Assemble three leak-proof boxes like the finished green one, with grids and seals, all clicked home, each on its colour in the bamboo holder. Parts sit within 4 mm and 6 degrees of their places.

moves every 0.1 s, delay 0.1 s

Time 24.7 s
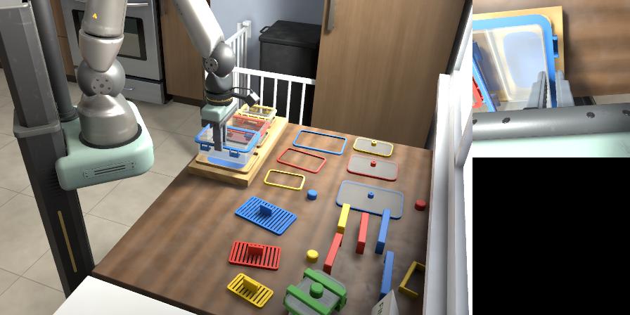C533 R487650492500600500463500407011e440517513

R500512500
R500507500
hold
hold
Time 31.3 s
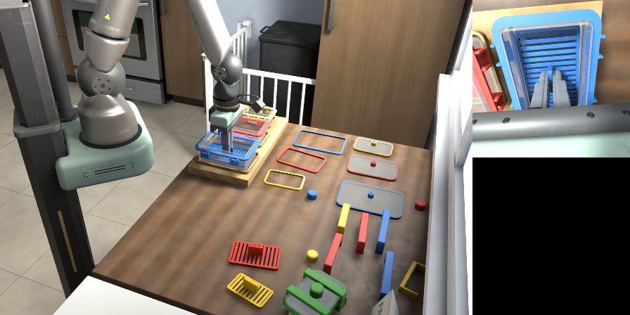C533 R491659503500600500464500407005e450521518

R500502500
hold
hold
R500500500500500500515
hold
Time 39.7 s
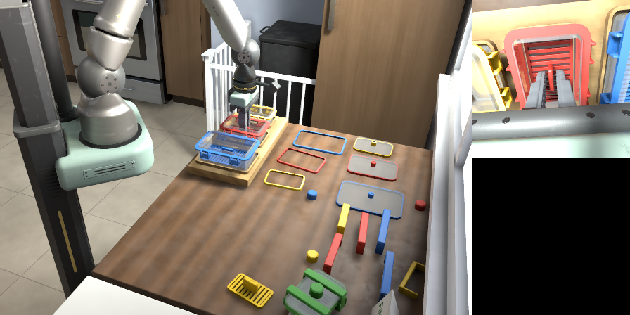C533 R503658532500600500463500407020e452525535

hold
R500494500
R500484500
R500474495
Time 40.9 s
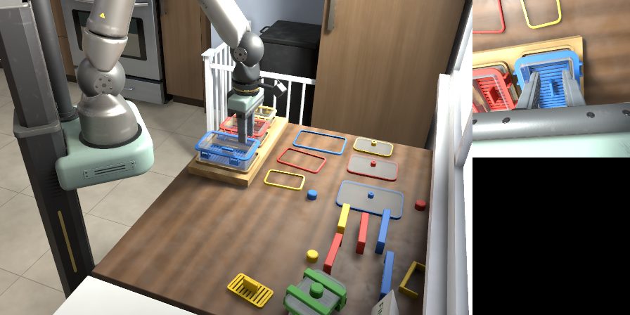C533 R503643488500600501456501410030e446519516

R501501434499504500500
R500502434500504500500
R500503433500504500500
R501504434499504500500
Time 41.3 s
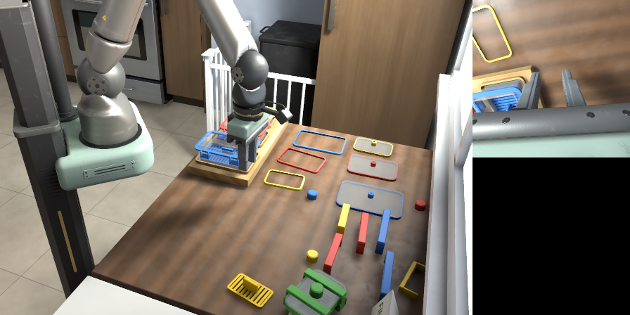C533 R503644458500600501451501413030e457524506

R501505434499503500500e526518472
R501507434500503500500e526521469
R500508434500504500500
R500510434499504500500
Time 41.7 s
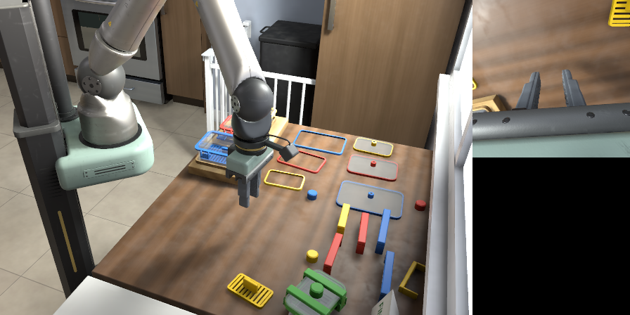C533 R504647428500600501446500416030e468533491

R501512435499504499500
R501516440499503499500
R500520447499503500500
R501521462
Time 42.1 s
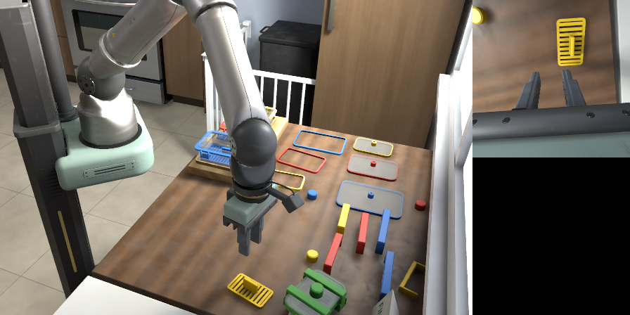C533 R504654402500600500442500419030e475547473

R501519480
R500512493
R501505498
R501501500500501500500
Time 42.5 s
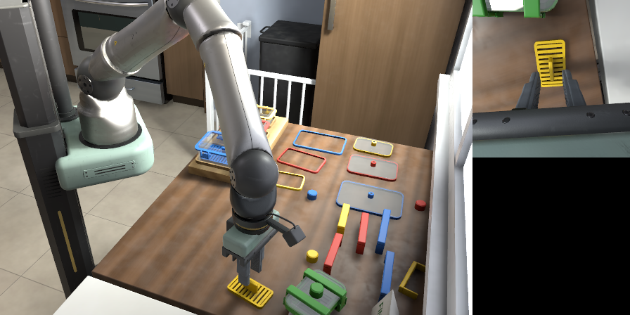C533 R504659396500600500441500419030e476552468

hold
R500500500
R500504500
R500512500
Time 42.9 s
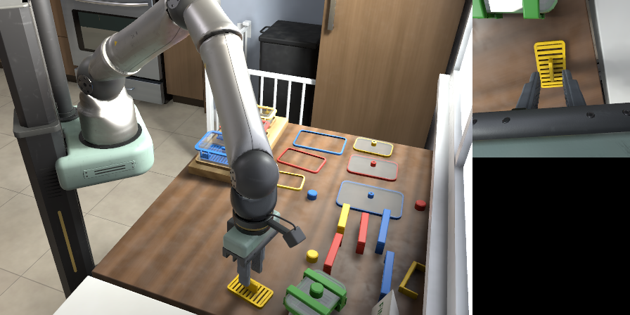C533 R504659396500600500441500420030e476553467

R500517500
R500516500
R500510500
R500505500
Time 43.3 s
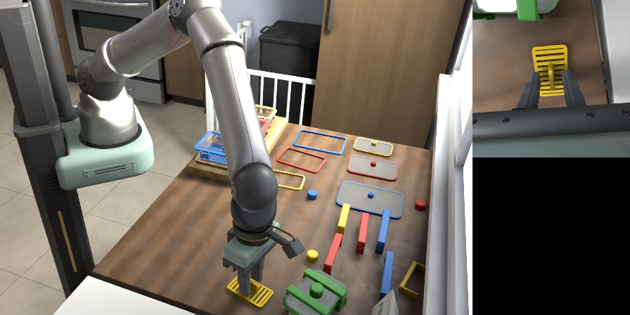C533 R504666396500600500441500420030e478556466

hold
hold
R499499500500500500470
hold
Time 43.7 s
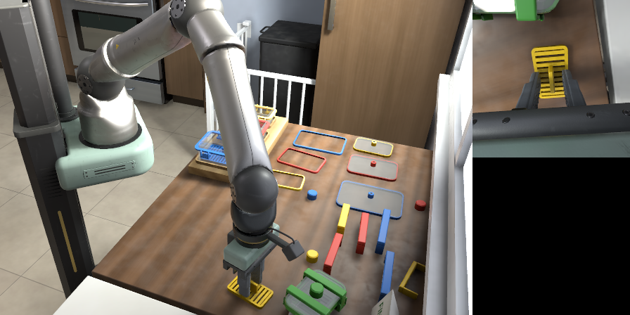C533 R504667396500600500441500420018e478556465

hold
hold
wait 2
R501489501
R501478506
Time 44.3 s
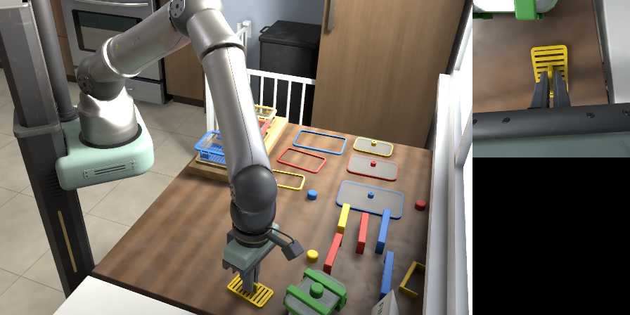C533 R504665396500600500441500420005e477555466

R501471522500499500500
R503469540500498500500e493469536
R503472554500497500500e491467544
R503478562
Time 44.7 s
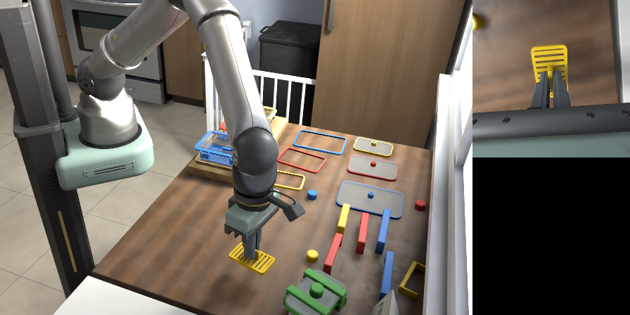C533 R505652412500600499443500418005e473542480

R503483565501497501500
R504486567501496501500
R504488567501497501500
R504490567500497500500
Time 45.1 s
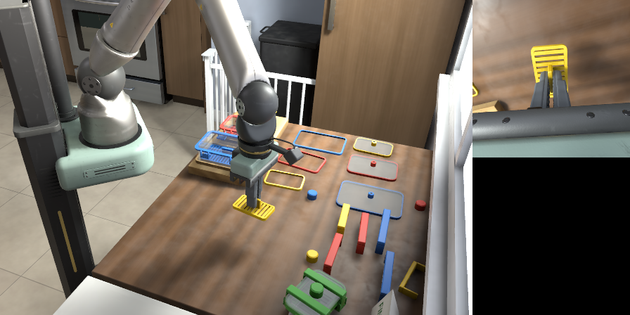C533 R506646438500600500446500416005e467532495

R504492568500497500500
R504493568501497501500
R504494567501497500500
R504495567501497500500
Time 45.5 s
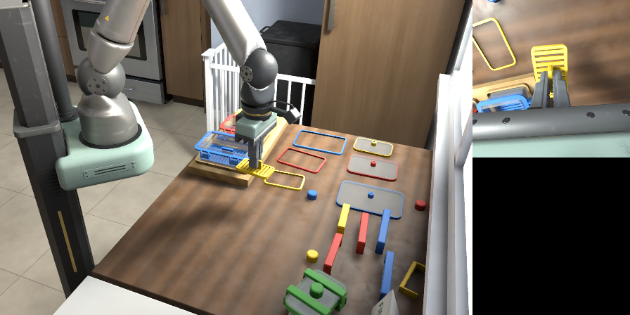C533 R508642468500600500450500413005e457524510

R503496568500497500500
R504497568500497500500
R504498568501497500500
R504499567501497501500
